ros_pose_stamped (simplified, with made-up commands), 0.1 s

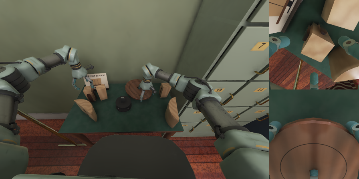R 606 -57 63, 5 3 -100, -10 99 3, 126, tips 0 -71 148, 60 34 148, -63 36 147. L 596 393 157, 0 0 -100, -26 -96 0, 96, tips 0 56 147, 48 -28 146, -49 -28 146. Base. Camera 110 5 616, 70 3 -71, 4 -100 0
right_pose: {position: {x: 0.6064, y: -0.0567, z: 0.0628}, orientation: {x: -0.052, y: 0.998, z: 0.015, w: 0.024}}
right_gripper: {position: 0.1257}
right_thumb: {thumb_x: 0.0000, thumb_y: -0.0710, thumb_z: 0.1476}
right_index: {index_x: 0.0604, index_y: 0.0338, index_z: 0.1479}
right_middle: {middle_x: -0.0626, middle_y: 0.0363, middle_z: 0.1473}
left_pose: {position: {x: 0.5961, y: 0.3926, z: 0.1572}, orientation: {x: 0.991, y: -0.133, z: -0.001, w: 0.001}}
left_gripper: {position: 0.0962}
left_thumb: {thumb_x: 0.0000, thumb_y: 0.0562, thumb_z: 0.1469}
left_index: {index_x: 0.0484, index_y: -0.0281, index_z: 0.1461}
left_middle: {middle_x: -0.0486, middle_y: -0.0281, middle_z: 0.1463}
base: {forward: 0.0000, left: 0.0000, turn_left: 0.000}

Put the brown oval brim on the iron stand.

right_pose: {position: {x: 0.6062, y: -0.0558, z: 0.0962}, orientation: {x: -0.124, y: 0.992, z: 0.020, w: 0.031}}
right_gripper: {position: 0.1111}
right_thumb: {thumb_x: 0.0000, thumb_y: -0.0479, thumb_z: 0.1491}
right_index: {index_x: 0.0278, index_y: 0.0190, index_z: 0.1479}
right_middle: {middle_x: -0.0294, middle_y: 0.0172, middle_z: 0.1482}
left_pose: {position: {x: 0.5959, y: 0.3925, z: 0.1573}, orientation: {x: 0.991, y: -0.133, z: -0.001, w: 0.001}}
left_gripper: {position: 0.0968}
left_thumb: {thumb_x: 0.0000, thumb_y: 0.0555, thumb_z: 0.1461}
left_index: {index_x: 0.0488, index_y: -0.0282, index_z: 0.1461}
left_middle: {middle_x: -0.0490, middle_y: -0.0282, middle_z: 0.1462}
